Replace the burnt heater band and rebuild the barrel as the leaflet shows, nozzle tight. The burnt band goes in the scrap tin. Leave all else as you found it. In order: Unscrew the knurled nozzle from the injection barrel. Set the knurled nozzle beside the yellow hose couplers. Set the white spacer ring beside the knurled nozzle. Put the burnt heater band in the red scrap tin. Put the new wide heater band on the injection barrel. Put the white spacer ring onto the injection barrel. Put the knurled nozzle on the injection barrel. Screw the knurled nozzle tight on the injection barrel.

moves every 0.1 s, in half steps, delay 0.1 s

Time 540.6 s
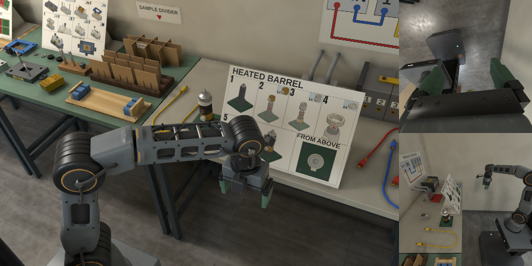C543 R505686387500600501589500454094e422631370

hold
R500496500
R500488500e500488500
R500478500e500476500
R500468500e500464500
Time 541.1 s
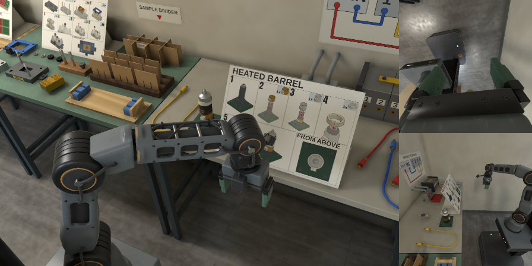C543 R505684387500600501589500454094e422629370

R500458500e500460500
R500448500e500458500
R500448500e500458500
R500454500e500458500
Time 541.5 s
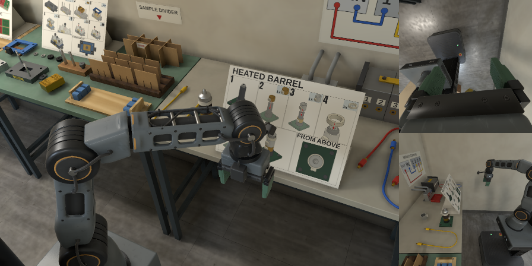C543 R505675387500600501589500454094e422622370

R500458500e500458500
R500458500e500458500
R500460500e500458500
R500458500e500458500
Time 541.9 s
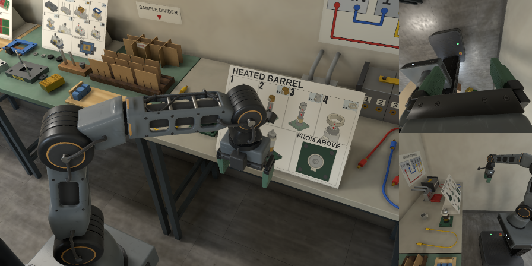C543 R505665387500600501589500454094e422611370

R500460500e500458500
R500458500e500458500
R500458500e500458500
R500456500e500458500
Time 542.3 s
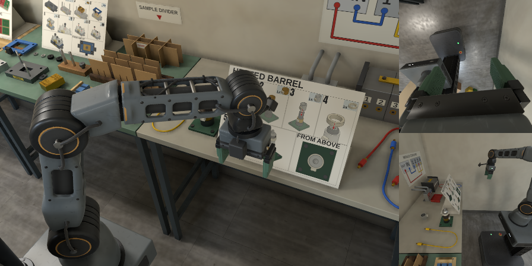C543 R505656387500600501589500454094e422602369

R500460500e500458500
R500458500e500458500
R500460500e500458500
R500460500e500458500
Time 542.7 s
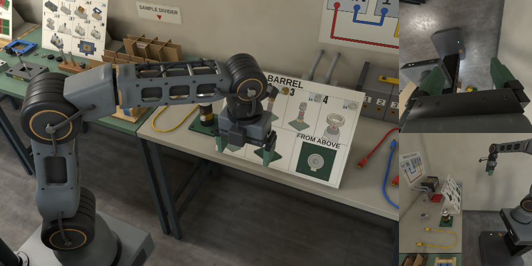C543 R505648387500600501589500454094e422595369

R501460502e500458500
R500458500e500458500
R500460500e500458500
R500468500e500458500
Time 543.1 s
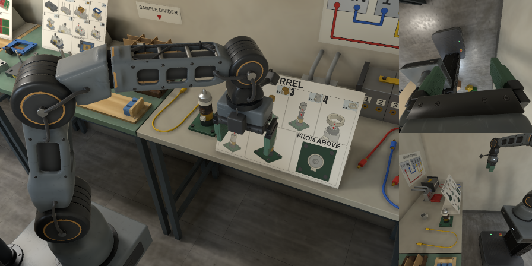C543 R505639387500600501589500454094e422587370

R500480500e500468500
hold
hold
hold
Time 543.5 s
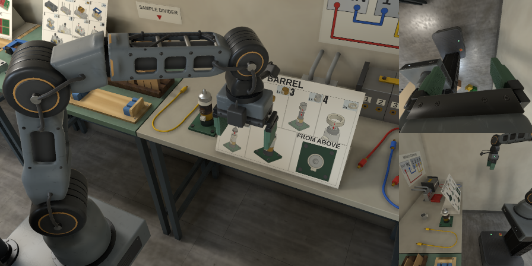C543 R505636387500600501589500454094e422580370

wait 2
B500500499
B500500492
B500500477
B500500460
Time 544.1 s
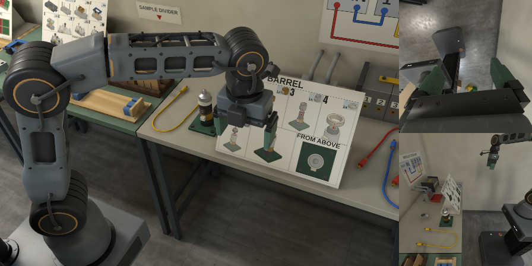C543 R505636386500600501588500453094e422580369

B500500446
R501500497 B500500436
B500500430
B500500427
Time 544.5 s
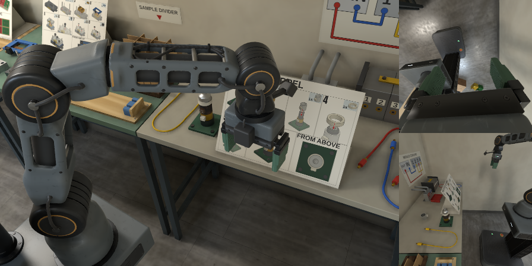C543 R509636370500600500581500441094e424580366

B500500430
B500500436
B500500445
B500500458
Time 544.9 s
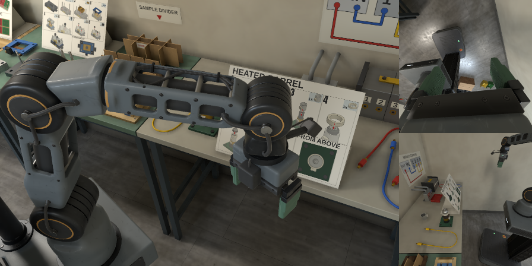C543 R511636347500600500567500426094e427580360

B500500474
R500498503
B505500506
B513500518
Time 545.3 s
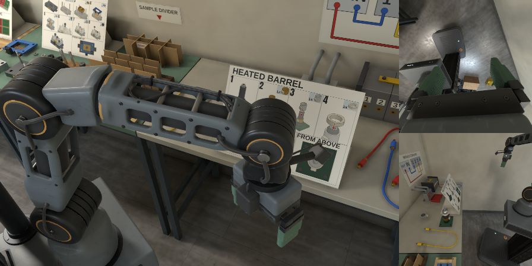C543 R510636337501600500560500420094e427580357

B522501530
R503502506 B530501541
B538502550
B545502557
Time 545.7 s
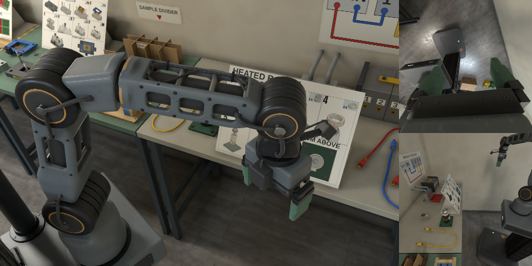C543 R517636351501600501566500425094e433580365

B551503565
B555504571
B560504578
R501500504 B562505579
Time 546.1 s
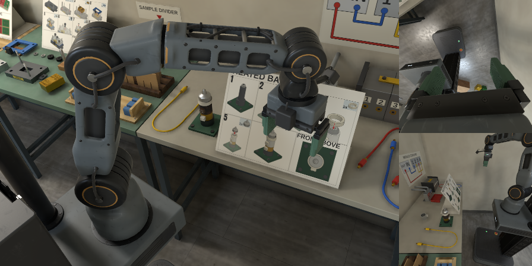C543 R531636388500600501579500439094e446580385

B563505579
B563505579
B562505577
B558504574
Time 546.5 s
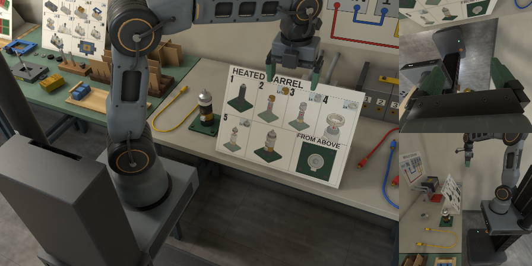C543 R538636437500600501591500459094e456580414

B554504568
B549503562
B544503556
B537502546
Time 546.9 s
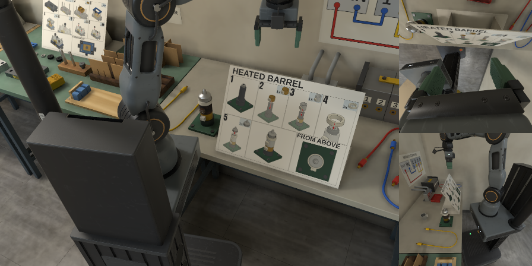C543 R533636485500600500598500481094e459580446

R500498496 B528502535
B520501524
B511501514
R502500498
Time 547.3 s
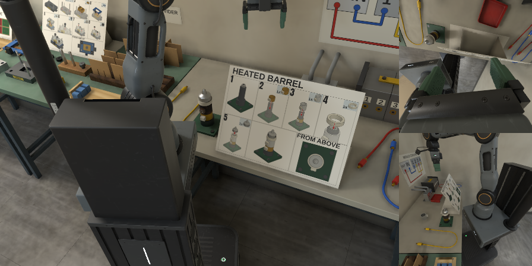C543 R528636504500600500600500490094e458580456

hold
hold
hold
B500500500 E499500
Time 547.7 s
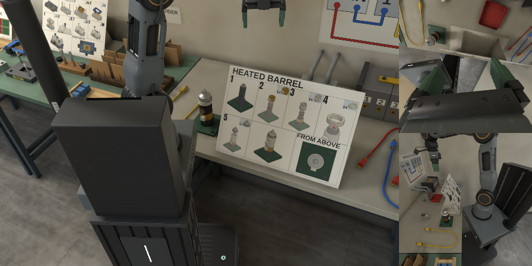C543 R528636505500600501600500491094e458580457

E485505
E458515
E423527
E391537
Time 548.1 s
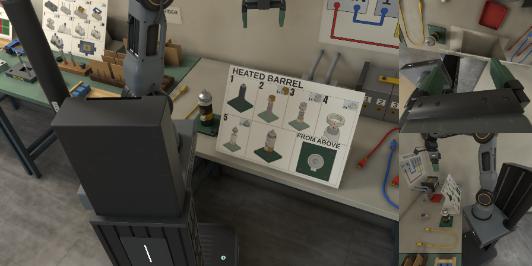C543 R528636505500600501600500491094e458580457

E370544
E363547
E372544
E396536
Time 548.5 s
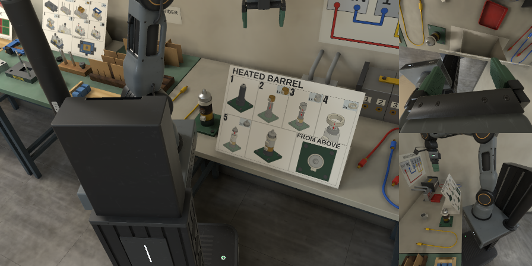C543 R528636505500600501600500491094e458580457

E431524
hold
hold
hold
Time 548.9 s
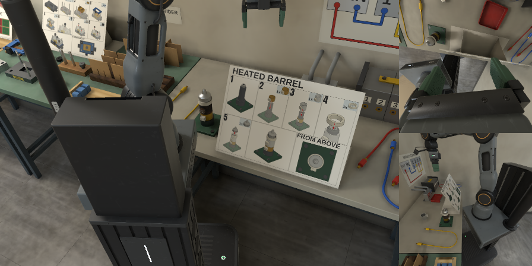C543 R528636505500600501600500491094e458580457

hold
hold
hold
R486504502500504500500
R468510504500508500500
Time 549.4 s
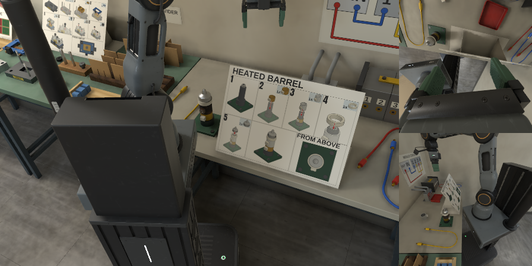C543 R528636505500600501600500491094e458580457

R444516506500514500500
R425522508500518500500
R411526510500522500500
R403528511500524500500
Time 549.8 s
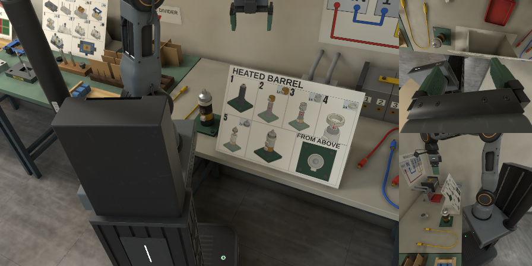C543 R518639506500600501598500481094e452579453

R403532509500524500500
R405540508499524502500
R414550510499522502500
R421562510499518502500
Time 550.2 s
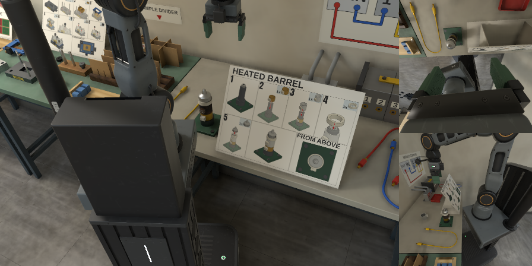C543 R497646508501600500593499464094e442578446

R433576508500514500500
R446586506502510501500
R465588504502506501500
R478584504
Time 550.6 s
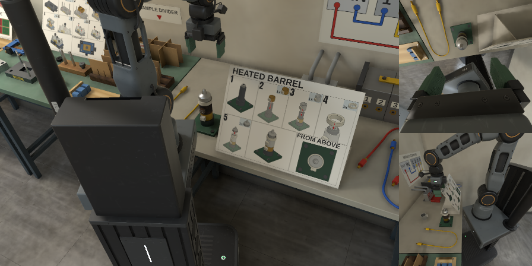C543 R483662510501600500589499454094e441578444

R486566502
R490544500
R496520499
R500506500
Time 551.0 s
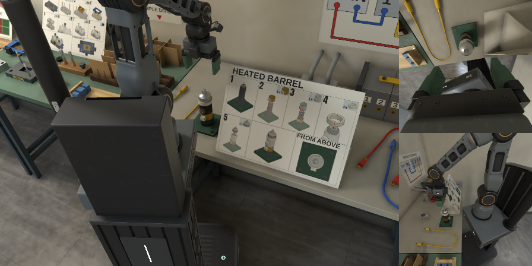C543 R479676511500600500588500453094e445578450

hold
hold
R500504500500518500472
R500510500500536500500
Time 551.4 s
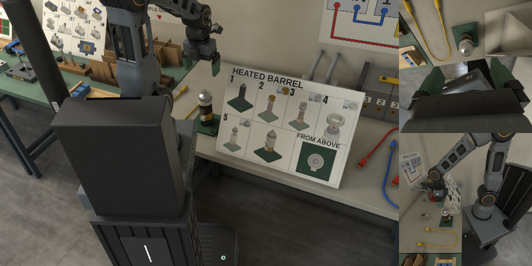C543 R479677511500600500586500449094e445578450

R500518497500562500500
R500522497500584500500
R500526497500598500500
R500528497500602500500
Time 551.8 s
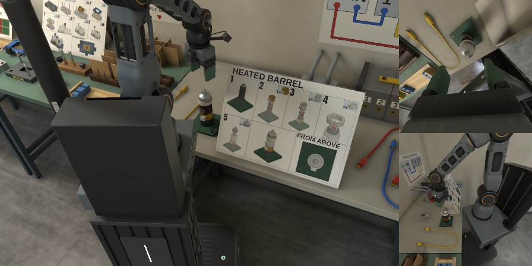C543 R479681511500600500554500416067e446578452

R500528497501604498500
R500528497501606498500
R498530496500608500500
R500530497502606501500
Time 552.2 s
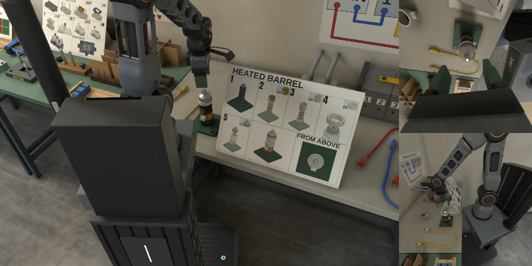C543 R479687510500600500479500402066e448579456

R500528497503606500500
R500528497500604500500
R498530499500594500500
R498532499500582500500
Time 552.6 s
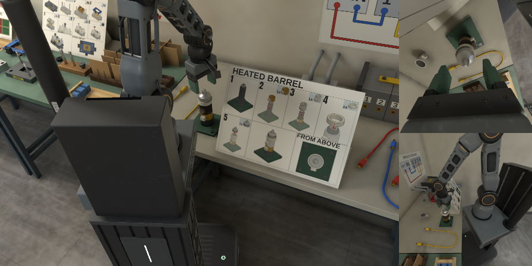C543 R479693509500600500418500443066e450580460

R500532497500564500500
R500534497500546500500
R500534500501526498500
R499532502501510498464
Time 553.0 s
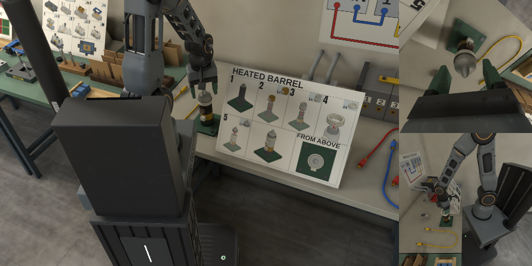C543 R479701509500600500402500483066e454581465

R500520500
hold
hold
hold
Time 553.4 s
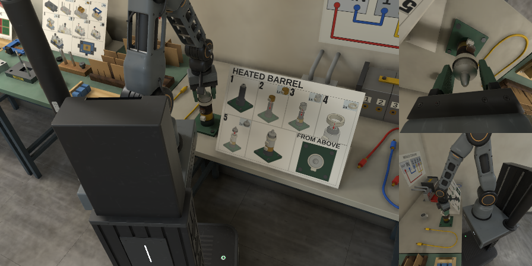C543 R479704509501600501401501485048e456583469

hold
hold
hold
R497500500500452500500
R497500500500402500500
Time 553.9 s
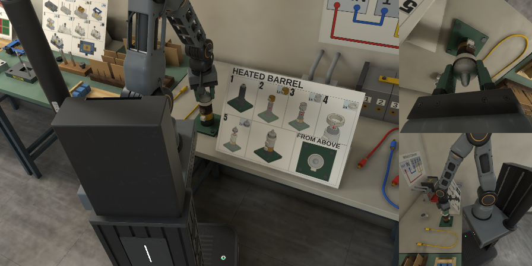C543 R479704509501600501401501485043e456583469

R497500500500380500500
R500500500500380500500
R500500500500380500500
R499500502498380499500
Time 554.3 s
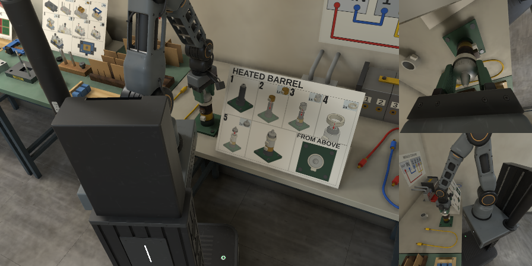C543 R479704509500600501440501420043e456583469

R499500502498380499500
R499500502500382500500
R499500502500382500500
R499500502500380500500
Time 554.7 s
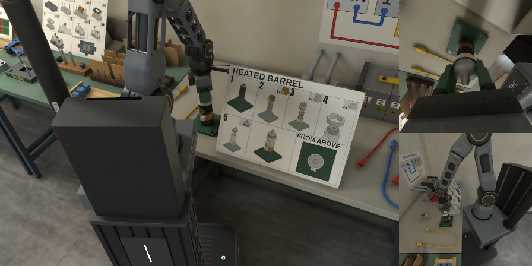C543 R479704509500600501534501406043e456583469

R499500502498382499500
R499500502498382499500
R499500502498380499500
R499500502498380499500
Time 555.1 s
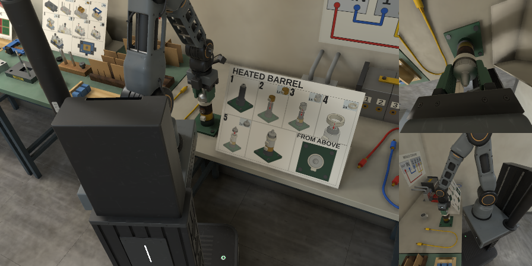C543 R479704509500600501589501455043e456583469

R498500503500380500500
R498500503501382498500
R498500503501380498500
R498500503501388498511
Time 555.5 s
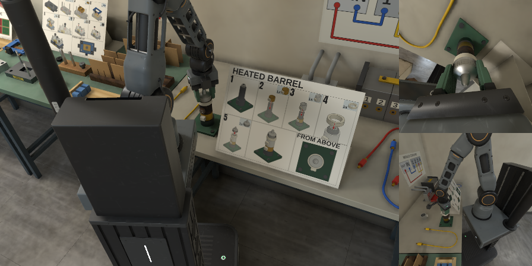C543 R479704509500600500592500539043e456583469

R498500503501428498500
R498500503501472498500
hold
hold
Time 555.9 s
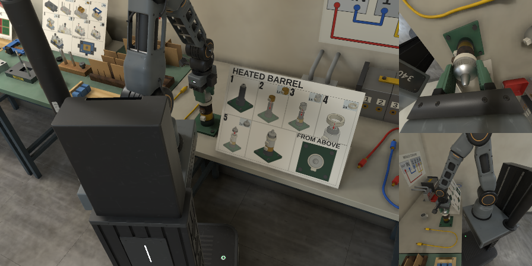C543 R479704509500600500559500581043e456583469

hold
R501500498500510500500
R500500500500550500500
R500500500500592500500
